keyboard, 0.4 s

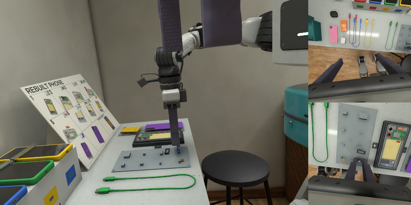R 38 269 665, 0 100 0, 7 0 100, 20. L 36 -13 227, 0 100 0, -16 0 99, 128. Camera 313, -2 21 98, 99 11 0

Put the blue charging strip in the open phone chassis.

R> f16
